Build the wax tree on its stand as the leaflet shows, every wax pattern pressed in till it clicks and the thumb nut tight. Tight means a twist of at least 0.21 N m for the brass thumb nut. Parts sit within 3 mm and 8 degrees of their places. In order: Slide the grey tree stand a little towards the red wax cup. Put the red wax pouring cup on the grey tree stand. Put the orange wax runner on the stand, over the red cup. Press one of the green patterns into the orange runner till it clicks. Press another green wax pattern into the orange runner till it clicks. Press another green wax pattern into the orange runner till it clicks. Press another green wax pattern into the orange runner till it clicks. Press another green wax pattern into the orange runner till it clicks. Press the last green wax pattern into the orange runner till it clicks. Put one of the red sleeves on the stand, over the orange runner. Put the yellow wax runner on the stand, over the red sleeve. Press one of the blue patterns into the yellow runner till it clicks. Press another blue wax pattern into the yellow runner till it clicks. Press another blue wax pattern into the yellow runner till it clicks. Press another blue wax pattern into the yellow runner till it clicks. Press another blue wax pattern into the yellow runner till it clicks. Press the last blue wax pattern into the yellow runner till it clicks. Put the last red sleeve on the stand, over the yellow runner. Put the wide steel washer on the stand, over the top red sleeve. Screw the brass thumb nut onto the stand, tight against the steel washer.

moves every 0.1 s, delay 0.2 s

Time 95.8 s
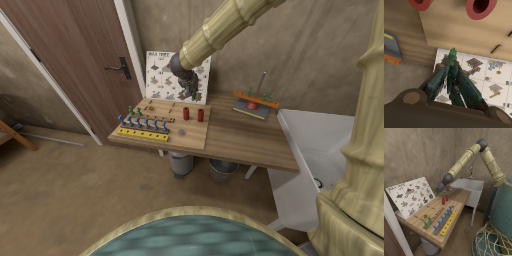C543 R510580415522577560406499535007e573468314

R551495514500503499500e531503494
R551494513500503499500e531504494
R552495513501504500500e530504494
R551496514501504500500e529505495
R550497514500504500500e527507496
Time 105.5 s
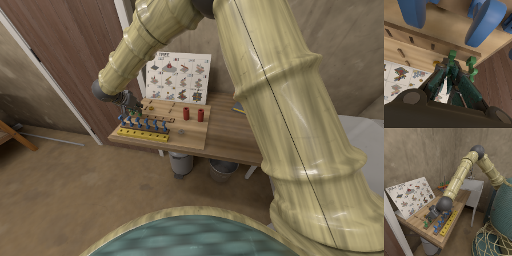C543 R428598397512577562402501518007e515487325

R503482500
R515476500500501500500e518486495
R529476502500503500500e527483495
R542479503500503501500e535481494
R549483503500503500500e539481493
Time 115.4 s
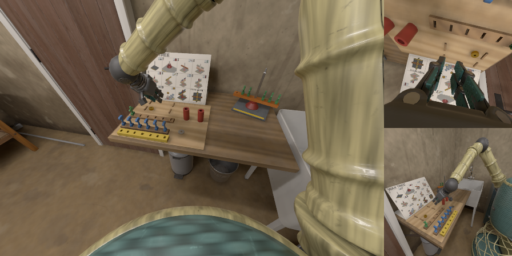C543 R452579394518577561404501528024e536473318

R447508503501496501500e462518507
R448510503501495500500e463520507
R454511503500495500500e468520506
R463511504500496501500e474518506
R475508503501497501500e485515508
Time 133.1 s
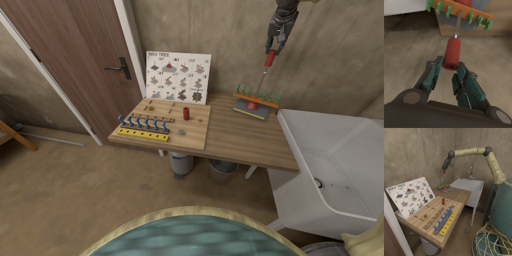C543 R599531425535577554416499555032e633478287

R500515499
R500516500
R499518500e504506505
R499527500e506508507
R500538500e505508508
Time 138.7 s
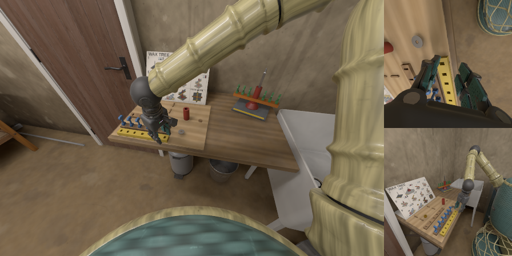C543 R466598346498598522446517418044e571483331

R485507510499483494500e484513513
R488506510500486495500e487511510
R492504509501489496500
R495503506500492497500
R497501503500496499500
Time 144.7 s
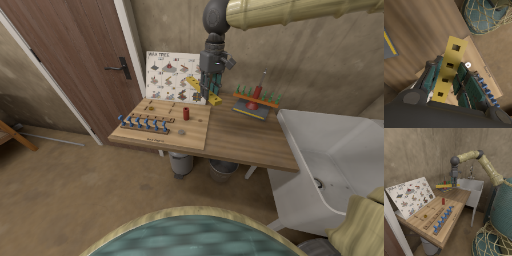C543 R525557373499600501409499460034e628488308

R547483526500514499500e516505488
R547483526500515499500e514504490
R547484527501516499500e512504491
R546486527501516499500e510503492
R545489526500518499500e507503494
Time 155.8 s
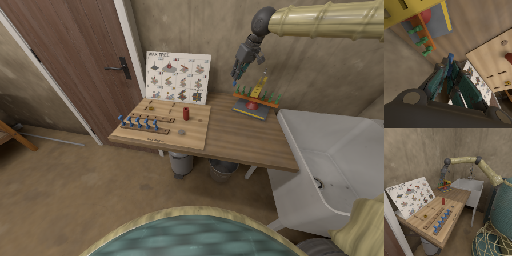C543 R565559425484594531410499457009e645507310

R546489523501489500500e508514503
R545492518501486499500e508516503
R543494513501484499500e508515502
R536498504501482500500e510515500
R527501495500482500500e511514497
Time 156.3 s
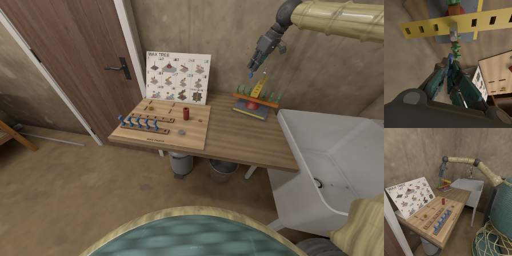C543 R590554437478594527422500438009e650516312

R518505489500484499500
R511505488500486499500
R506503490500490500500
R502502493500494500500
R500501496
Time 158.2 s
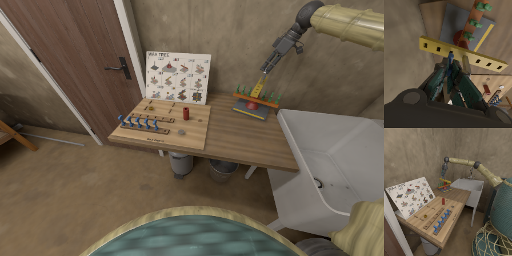C543 R603557433470594518447500415009e655522309

R500508499
R499508500
R499506500
R499505500
hold
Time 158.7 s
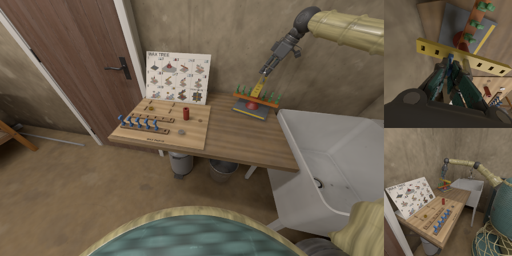C543 R603561433470594518447500415009e656523309

hold
R499503500
R499501500500500500514
R499501500500500500513
hold
hold
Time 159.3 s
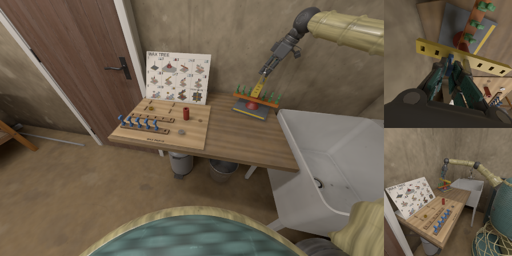C543 R603561433470594518447500415022e656523309

R499497499
R499489499
R499479500e496495502
R498473502500503500500e494492502
R496473506500506500500e491489504
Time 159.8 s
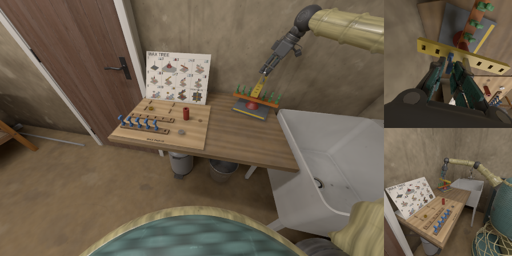C543 R603557433470594518447500415022e655522309

R489482512500511500500
R480494514500514499500
R467503507500515499500
R457507495500514500500
R453509484500512500500e497491496
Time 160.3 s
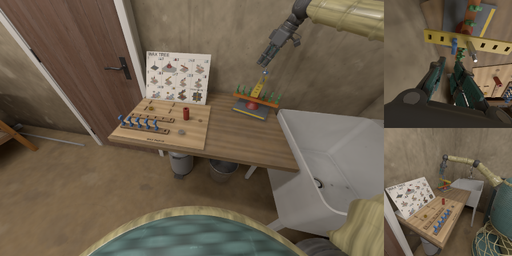C543 R594550437475594524430499428022e649515312

R452508477500510500500e499491494
R453509475500508500500e497489494
R454508474500507500504e495487495
R454508473500507500500e493487496
R453508473500507501500e490486498
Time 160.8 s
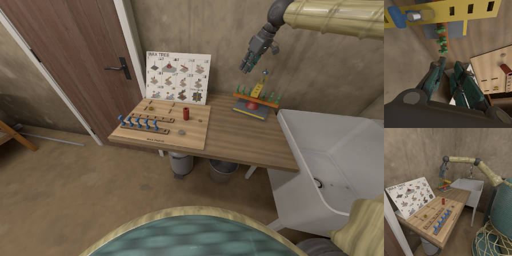C543 R569555426480594528418500443022e646509310

R454509474500506501500e488485500
R454509475500506500500e485484503
R453509475499507500500
R453510476499507501500
R453510476500506501500e476482506
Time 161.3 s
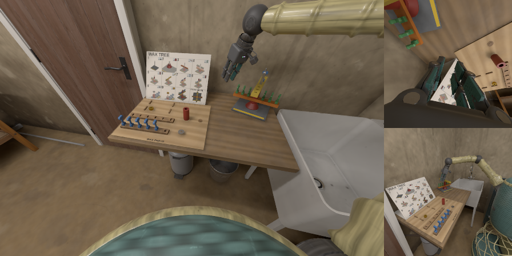C543 R543561412484594531411500454026e638500310

R453510476500506500500e473482507
R453511477500507500500e469480508
R453511477500507500500e466479508
R453511477500507501500e464480508
R454511477499508501500e461480508
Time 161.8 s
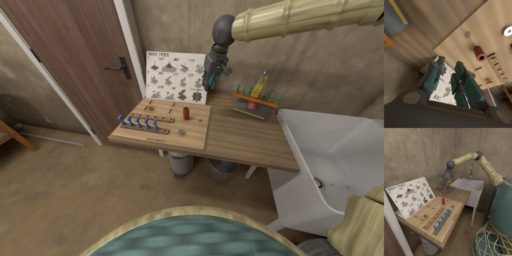C543 R518567399488594533406500467026e622488314

R454511477499508500500e458480507
R454512476500508500500e455481506
R454512476500509500500e453482504
R454513476500509500500e450483503
R454514476500510501500e447484502
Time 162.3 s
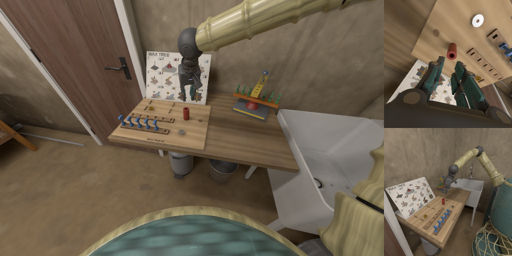C543 R492573385494594534402500483026e597477317

R455515476500511501500e445486501
R456516476500512500500e443488500
R456517477500513500500e442491498
R461516479500512501500e447494497
R469514483500510501500e457497497
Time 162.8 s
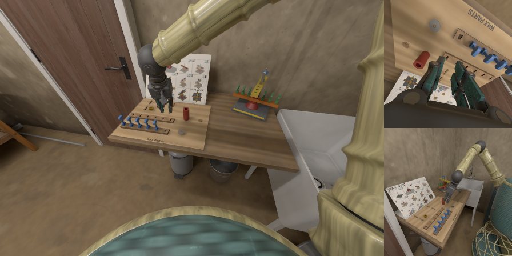C543 R468582372501594535400499505026e566470317

R479510489500508501500
R487507494500505500500
R494503497
hold
R501500500
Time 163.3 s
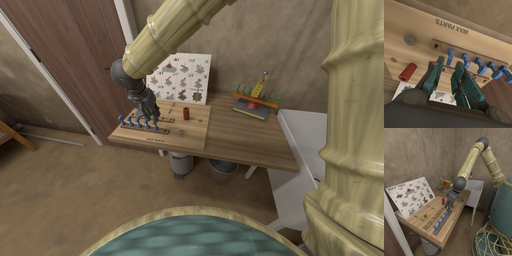C543 R457587367505594535402499518026e550469315

hold
hold
hold
R501500499
hold
hold
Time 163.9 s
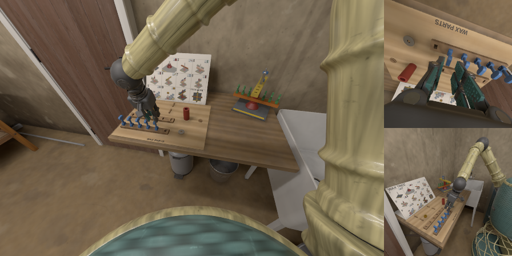C543 R457587367505594535402499517026e550469315

hold
R500508502499501500500
R501515503
R501518503e495507508
R500516502
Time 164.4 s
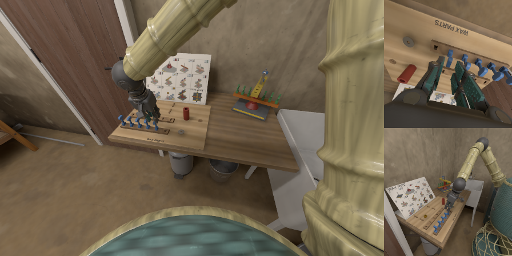C543 R458591367505594534402499518026e549470317

R500512502
R500507501
R500503500
hold
R500500500
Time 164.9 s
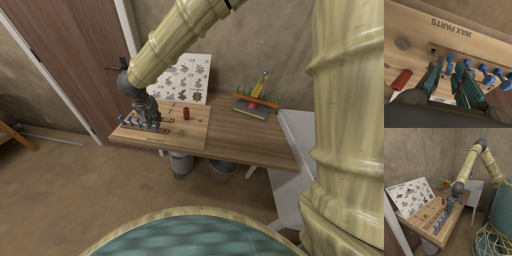C543 R458596368505594534402499518026e547472319

R500500500500500500474
hold
hold
hold
hold
hold
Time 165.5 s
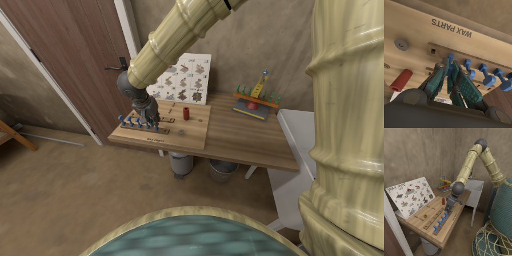C543 R458596368505594534402499518009e547472319

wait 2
R500491500500499500500
R503481501500498500500
R514476505500494500500e530496498
R527475509500490500500e547499501
R538478514500488500500e557502501
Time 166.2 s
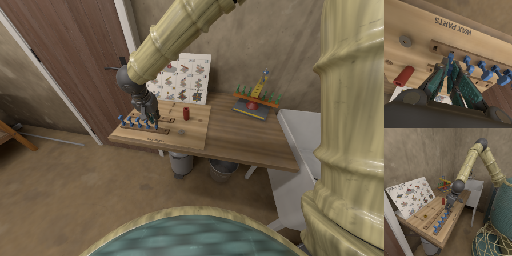C543 R461590369504594534401499513009e554470318

R545480516500487500500e562505499
R547483516500488500500e562508497
R548484517500489500500e560510496
R548484517500490499500e557512494
R548483517500490499500e556514492
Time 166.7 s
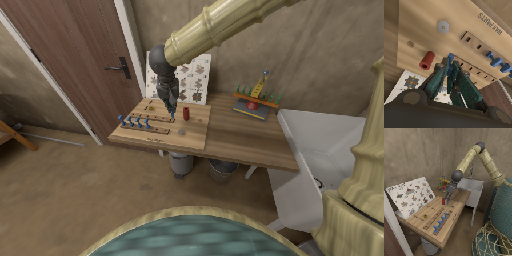C543 R484579378495594534400498490009e587473317

R547483517500490499500e554517491
R547483517500491500500e552518490
R547484517500492500500e549519488
R548483517500491499500e547521487
R547484517500491499500e543522487
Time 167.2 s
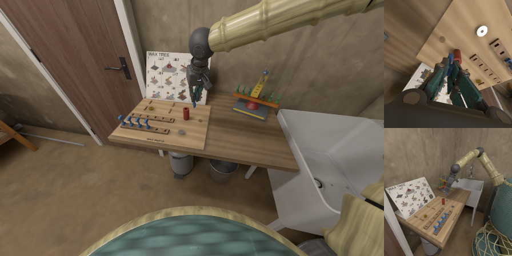C543 R511570387489594533404499472009e617483312

R548484517500492499500e540522487
R548485517500492499500e537522487
R547485517500491500500e535522487
R547486517500490500500e532523488
R548487517500490499500e528523489
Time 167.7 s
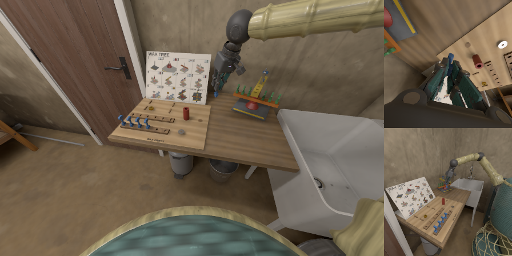C543 R537561397484594530410499456009e640496305

R549488517500490499500e526523490
R548488517500489499500e523522491
R548491517501488499500e521521492
R549494516501487500500e519522493
R550497515500485500500e517522495
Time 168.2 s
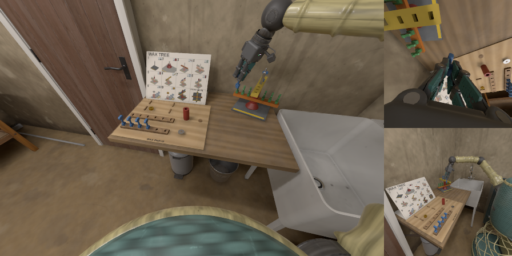C543 R564555406478594527422500438009e654509299

R548501515500484499500e514522498
R541505513500485499500
R531506510500487499500
R520505506500491499500
R511503503500495500500
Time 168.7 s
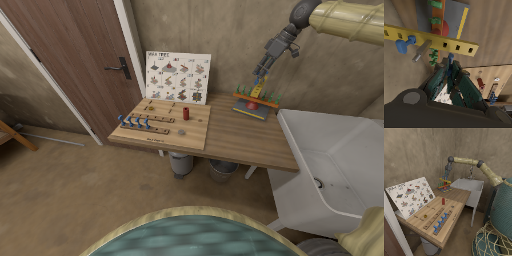C543 R588556414472594520442500418009e661520298

R505501501
hold
R499500500501500499500
hold
R499499499500500500500
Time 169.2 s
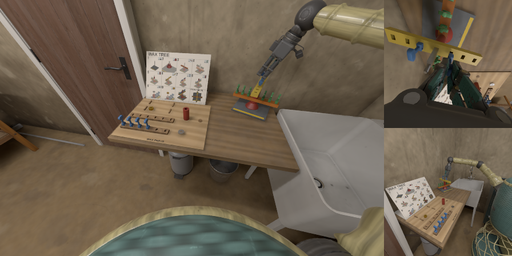C543 R592557415471594519446500416009e662521298

R499500499
R499502499
R498504499500499500500
R499506500
R499508500
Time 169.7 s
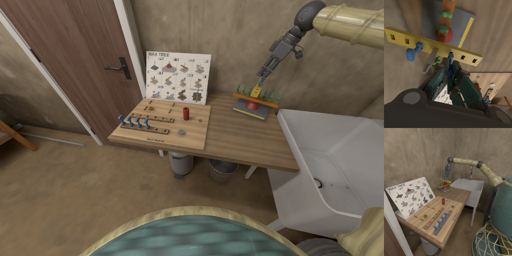C543 R592558415471594519447500415009e662521298

R499509500
R499508500
R499505500
R500505500
R500505500
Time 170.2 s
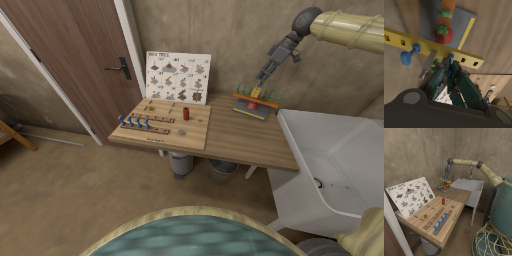C543 R591561415471594519447501415009e663522298

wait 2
R500503500
R500501501498500500514
R500501500499500500513
R499500500
hold
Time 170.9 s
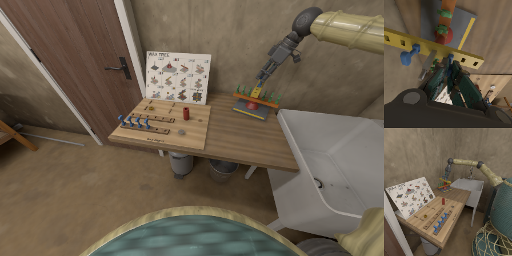C543 R592561415471594518447500415022e662522298

R499497500
R499488500e498498502
R499478499e496495502
R496474498500502500500e495491500
R490476497500505500500e494488500
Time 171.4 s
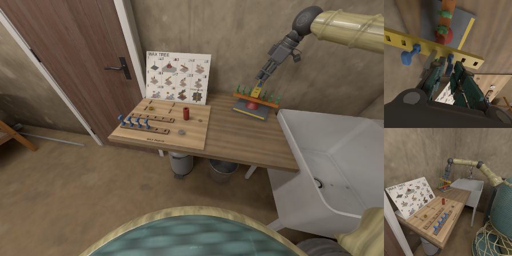C543 R591558415471594518447500415022e662521298

R476484493500510500500e493485499
R461495487500513500500e492484499
R452503484500513499500e490484501
R449507484500513500500e487483504
R448510484500512500500e485482506
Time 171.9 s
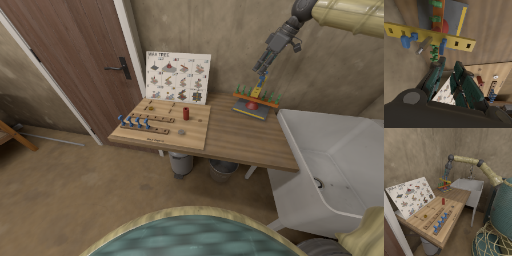C543 R579550411474594523434500425022e658513298

R447511483500511501504e482480508
R448511484500511501500e479479509
R448511484500510500500e475478511
R448511484500509500500e472477512
R448511485500509501500e469476513
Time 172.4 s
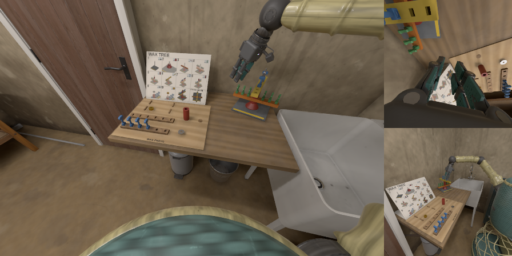C543 R551556402480594528419500442026e646502302

R448511484500509501500e466476513
R448512484500509501500e463476513
R448512484500509501500e460477514
R448512484500508500500e457477514
R448512484500508500500e453478513
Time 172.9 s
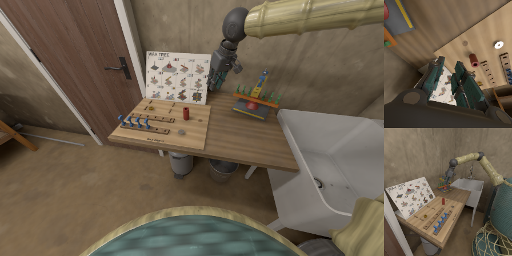C543 R522563393485594531410500457026e626488309

R448513484500509501500e451479512
R449513484500509501500e448480510
R449512485500509500500e446481509
R449513485500509500500e444484508
R449514484500510501500e443486506
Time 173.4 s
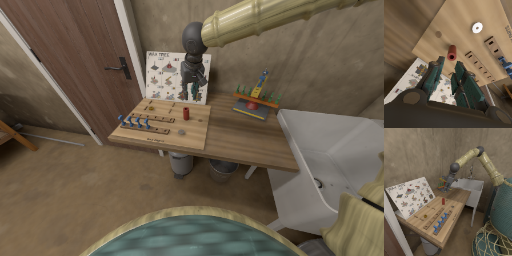C543 R494570384491594533404500473026e598476315

R450515484500511501500e440488504
R450515484500512500500e438490502
R450517484500513500500e436493501
R452519485500514501500e437496499
R457518487500513501500e442499497
